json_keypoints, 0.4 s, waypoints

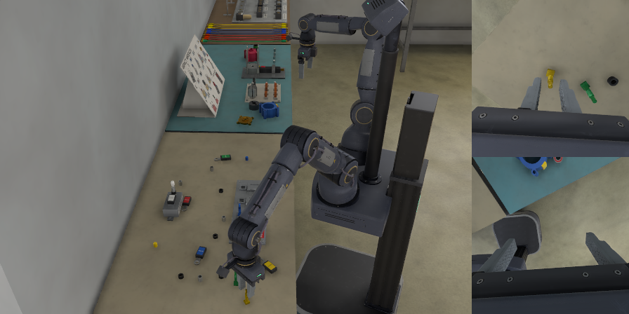R 377 -388 246, 0 0 -100, 0 -100 0, 110. L 175 725 60, 0 0 -100, 91 -42 0, 28. Base. Camera -231 1576 1177, 37 -74 -57, -90 -43 -3
{"right": {"points": [376.9, -387.9, 366.2, 376.8, -323.1, 246.1, 376.6, -453.1, 246.3]}, "left": {"points": [175.1, 725.8, 180.0, 196.6, 715.3, 60.0, 152.5, 735.4, 60.1]}, "base": [0.0, 0.0, 0.000]}

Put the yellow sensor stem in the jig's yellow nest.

{"right": {"points": [376.8, -388.0, 366.2, 376.8, -323.1, 246.1, 376.6, -453.1, 246.3]}, "left": {"points": [175.3, 725.4, 159.9, 190.0, 718.2, 39.9, 159.7, 732.1, 40.0]}}
